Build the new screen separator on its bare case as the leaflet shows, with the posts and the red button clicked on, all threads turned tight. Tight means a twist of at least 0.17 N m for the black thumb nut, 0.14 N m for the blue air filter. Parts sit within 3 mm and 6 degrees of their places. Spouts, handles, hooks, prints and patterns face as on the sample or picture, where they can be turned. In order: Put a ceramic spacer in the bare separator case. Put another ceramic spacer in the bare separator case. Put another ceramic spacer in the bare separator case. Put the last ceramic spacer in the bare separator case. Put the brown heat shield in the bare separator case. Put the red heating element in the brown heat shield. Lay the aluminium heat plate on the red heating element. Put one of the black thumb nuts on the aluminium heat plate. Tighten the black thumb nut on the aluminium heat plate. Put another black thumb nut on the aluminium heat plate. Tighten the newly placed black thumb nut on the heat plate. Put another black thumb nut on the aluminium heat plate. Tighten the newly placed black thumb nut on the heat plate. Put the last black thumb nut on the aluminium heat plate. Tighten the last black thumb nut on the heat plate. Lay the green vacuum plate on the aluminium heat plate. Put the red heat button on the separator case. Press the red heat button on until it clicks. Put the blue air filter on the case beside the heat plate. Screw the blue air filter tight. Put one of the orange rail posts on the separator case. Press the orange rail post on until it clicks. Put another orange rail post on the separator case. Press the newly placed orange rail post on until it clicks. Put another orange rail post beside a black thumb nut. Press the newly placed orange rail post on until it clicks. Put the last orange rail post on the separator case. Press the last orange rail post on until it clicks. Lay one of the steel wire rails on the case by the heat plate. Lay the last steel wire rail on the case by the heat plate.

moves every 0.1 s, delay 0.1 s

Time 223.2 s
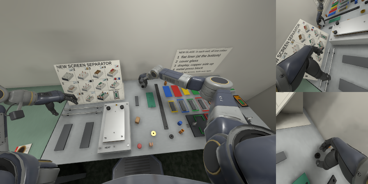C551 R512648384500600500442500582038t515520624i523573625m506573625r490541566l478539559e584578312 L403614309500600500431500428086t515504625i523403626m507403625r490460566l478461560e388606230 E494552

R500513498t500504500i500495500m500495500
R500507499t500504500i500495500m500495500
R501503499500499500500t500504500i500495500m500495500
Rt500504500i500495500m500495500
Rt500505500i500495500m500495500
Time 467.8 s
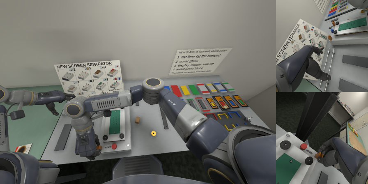C551 R453630264500600500517500402012t515532625i524560625m506559625r490540566l478539559e518579310 L403615310500600500431500428086t515504625i523403626m507403625r490460566l478461560e389606231 E494552

Rr500500497l501500498
R502497499t500504499r500501498l500501498
R502496498
R501496499
R501496499r500500499
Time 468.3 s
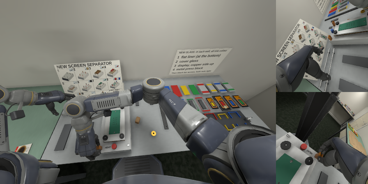C551 R453629264500600500517500402011t515534624i523560625m506560625r490541563l479540556e518579310 L403615310500600500431500428086t515504625i523403626m507403625r490460566l478461560e389606231 E494552

Rm500499499
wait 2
Rt500502500i500499500 Lt500493500i500507500m499508500
R501498499t499500500i500500501m500500501 Lt500489500i500511500m499512500
R501495499t500499500i500502500m500502500e499495501 Lt500490500i500510500m500512500
R503493500500501500500t500497499i500503499m500503500e503494503 Lt500490500i500510500m500512500
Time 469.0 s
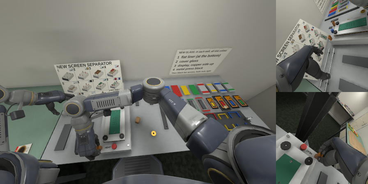C551 R453629264500600500517500401012t515533625i524561626m506560625r490541562l479540556e518578310 L403615310500600500431500428073t515498625i523409626m506410625r490460566l478461560e389606231 E494552

R509490503500505500500t500496500i500504500m500505500 Lt500490500i500510500m500512500
R516488507500508500500t500493500i500506500m500507500r500500502l500500501 Lt500491500i500510500m500505500
R525489511500512500500i500505500l500500502 Lt500492500i500505500m500504500
R532492514500516500500m500503500r500500502l500499503e545499516 L503499499t500497500i500503500m500502500
R535494516500518500500r500500502 L507499498500502500500t500497500
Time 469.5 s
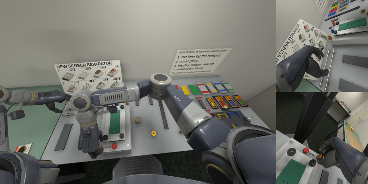C551 R459623267500600500506500400025t515527624i523567625m506567625r490541563l478540557e527576315 L403615310500600500431500428045t515484625i523424626m506423625r490460566l478461560e389606231 E494552

R537496516500518500500 L513500497500504500500t500494499i500505499m500504499r500500499l501500499
R536497516500518500500 L525501496500507500500t500499500i500501500m500501500l501500500
R535497516500518500500r500500501e555501501 L536502495500511500500m500499500
R536497516499518500500e554500496 L546503493500514500500
R537497517500518499500e554502491 L552504492500516500500m500499500
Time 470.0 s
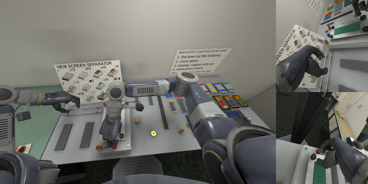C551 R478621277499600500471500404028t515525624i524568625m506568625r490541565l478539559e557577319 L413615308500600500423500436039t515480625i523426626m506426625r490460566l479461560e390608232 E494552

R537498517500518499500e554502486 L555505492500516500500
R536498517500519500500e554501481 L555505493500516500500
R536497516500519500500e553500477 L554505493500517500500
R537497516500518500500e549498473 L554505492500517500500
R537497517500518499500 L554506492500516500500
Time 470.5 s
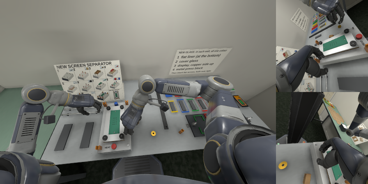C551 R498620286499600500439500420028t515525624i524568625m506568625r490541566l478539559e587578311 L442618305500600500407500463040t515481625i523426626m506425625r490460566l479461560e393611241 E494552

R536497517500519499500 L554506492500516499500e507499531
R536497517500519500500 L554505493500517499500
R536497517500519500500 L554505492501517499500
R536497517500518500500e531498459 L554506492501516500500
R536497517500518499500 L553506493500516500500
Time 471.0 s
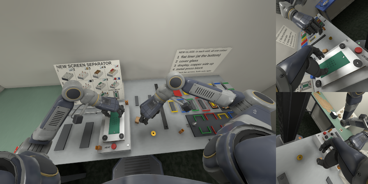C551 R517618296499600500415499447028t515525624i524568625m506568625r490541566l478539559e610579290 L472621301500600500400500494040t515481625i523426626m506425625r490460566l479461560e397611260 E494552

R536497517500519499500 L552506493500516499500
R535497517500519500500 L551507493501516499500
R535498517500518500500e514498463 L551508492501516499500e531492537
R535497516500518499500e512496466 L552508492500516499500
R535497516500519499500e509497468 L552507493500516499500
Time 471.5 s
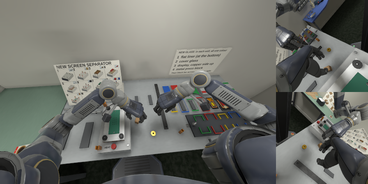C551 R535617305499600500403499477028t515525624i524568625m506568625r490541566l478539559e622578268 L497625298499600500402499522040t515481625i523426626m506425625r490460566l479461560e412608282 E494552

R535497517500519500500e506498471 L553507493500516499500
R535497517501518500500e504498474 L553508492500516499500
R534497516501518499500e503498477 L552508492501516499500
R533497516500518499500e502498481 L552508493501516499500
R534497516500518500500e501497484 L552508493500517499500
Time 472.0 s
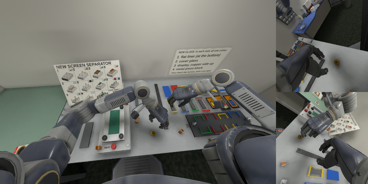C551 R557616315499600500401499515028t515525624i524568625m506568625r490541566l478539559e625577252 L530630294499600500415499553040t515481625i523426626m506425625r490460566l479461560e437601298 E494552

R535497517500519500500 L552508493500517499500
R534497516500519499500 L552508492500516499500
R530498514500516499500 L549508493501515499500
R525499512500513500500e500498495 L543509494501513499500
R516499508501509500500e500497496 L531510495500510499500
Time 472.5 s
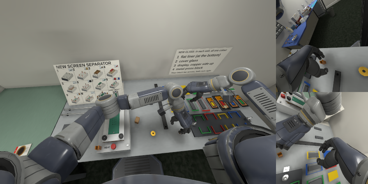C551 R574614324500600500411500545028t515525624i524568625m506568625r490541566l478539559e625576244 L556634290499600500433500575040t515481625i523426626m506425625r490460566l479461560e470593299 E494552

R509499504501506499500 L519510497500507499500
L509508498
L502505499
R499499499500500500500
hold
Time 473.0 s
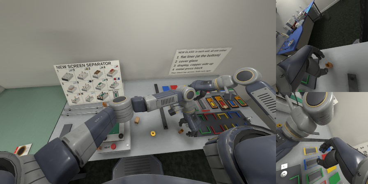C551 R580615328500600500417500556028t515525624i524568625m506568625r490541566l478539559e625576243 L568640289500600500444500583040t515481625i523426626m506425625r490460566l479461560e483590295 E494552

hold
hold
hold
R498499499
R497499499 L497500499
R497499499 L497500498
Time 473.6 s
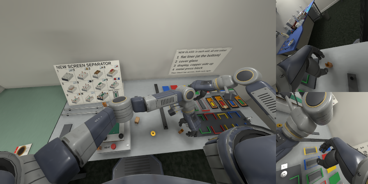C551 R580615328500600500417500556028t515525624i524568625m506568625r490541566l478539559e625576242 L568640289500600500444500583040t515481625i523426626m506425625r490460566l479461560e483590295 E494552

hold
L499499499
hold
Lt500496499i500504499m500502500
L499502499t500494499i500506499m500505500
L499507499
L499512499500499500500t500496500i500504500m500505500
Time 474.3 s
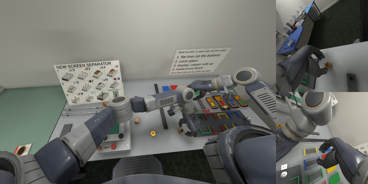C551 R580615328500600500417500556028t515525624i524568625m506568625r490541566l478539559e625576243 L568641289500600500444500583032t515477624i523430625m506429625r490460566l479461560e482591295 E494552

L499515499i500503500m500505500
L499512499t499497500i500503500m500505500
L499507499t499497500i500504500m500505500
L499503499t500496500m500505500
Li500504500m500505500
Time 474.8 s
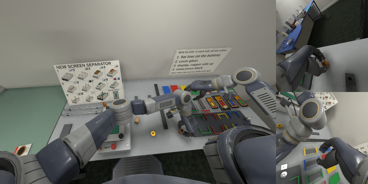C551 R580615328500600500417500556028t515525624i524568625m506568625r490541566l478539559e625576243 L568647289500600500443500583021t515472624i523436625m506436625r490460566l479461560e482593293 E494552

Lt500496500i500504500m500505500
Lt500496500i500504500m500505500
Lt500496500i500504500m500504500
Lt500501500i500504500m500500499
Lt500496499i500501500m500503499
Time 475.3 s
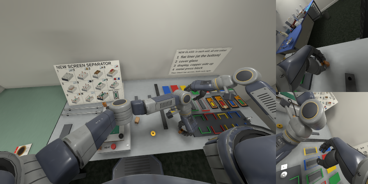C551 R580615328500600500417500556028t515525624i524568625m506568625r490541566l478539559e625576243 L568648289500600500443500583012t515468625i523441625m506442626r490460566l479461560e482593293 E494552

L499496499t501488496i499503498m500506497r500499498l500500498
L498492498t502482494i499505497m500508496r500500497
L493484497r500500497l501500497e493496507
L487477496500502500500t501487496m499507497r500500497e488493511
L476473493500504500500t500491497i499504499m499506498r500500497l501500497
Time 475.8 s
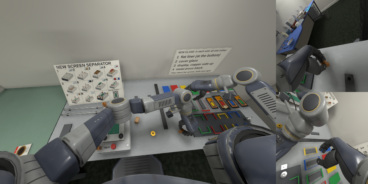C551 R580615328500600500417500556028t515525624i524568625m506568625r490541566l478539559e625576243 L566643288500600500444500583009t516466624i523442624m507443625r490460563l479461557e480593295 E494552

L466472490500506500500r500500497
L457477488500508500500t500489497r500500497l500500498
L452483487500509500500t500488496i500506498m500507496r500499497l500500498
L450488486500509501500t500486496m500508496l500500498e464507506
L450491486500509501500t501485495i499507498r499499498l500499498e464507503
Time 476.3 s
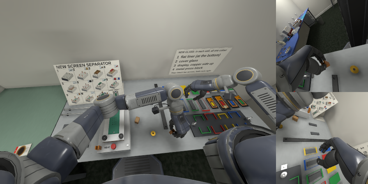C551 R580614328500600500417500556028t515525624i524568625m506568625r490541566l478539559e625576243 L545630283501600501455500590009t516466624i524442625m507443625r491459558l479461553e464594300 E494552

L449493486499509501500e464509500
L447493485499510501500r499499499e463509498
L447492485499510501500
L449492486500509501500i499506498r500499499l500499499
L449493486500509500500e461497497
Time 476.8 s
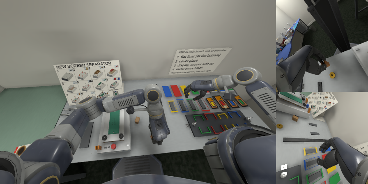C551 R580614328500600500417500556028t515525624i524568625m506568625r490541566l478539559e625576243 L518626275500600500472500596008t516466624i523442625m507443625r490458557l479460552e444599300 E494552

L448493485499510500500e457486500
L450494486499509501500e458482499
L455497488500508501500e461479497
L466501490500507501500e469484496
L477504493499505501500e481494494
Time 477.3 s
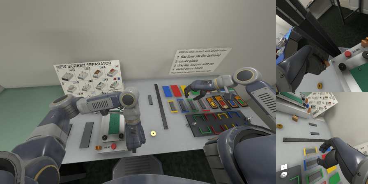C551 R580614328500600500417500556028t515525624i524568625m506568625r490541566l478539559e625576243 L492624269500600501487499599008t516466624i523442625m507443625r490458556l478459551e421593298 E494552

L488505496t500487496i499505498m499507497r500499500l500499500
L496504498t500490497i500503499m499506498
L499502499
L499501500
hold
